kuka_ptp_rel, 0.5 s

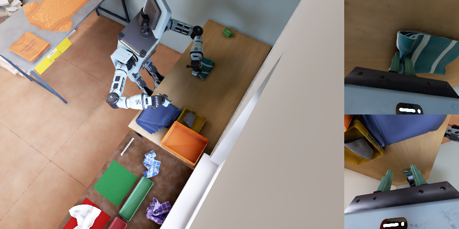R joints 112 72 -84 107 117 -72 -51, 469 -294 225, 8 56 -82, -99 14 0, 50. L joints 93 29 -89 96 61 -95 68, 507 171 24, 10 25 -96, -2 97 25, 12. Torso joints 436. Base. Camera 942 -899 1725, -23 32 -92, 85 53 -3

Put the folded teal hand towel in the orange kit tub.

R: PTP_REL {A1 -0.01, A2 0.12, A3 0.00, A4 0.14, A5 0.00, A6 0.04, A7 0.01}
L: PTP_REL {A1 2.70, A2 4.19, A3 3.50, A4 4.21, A5 3.95, A6 -2.77, A7 -1.84}
L: GRIP(6.3)
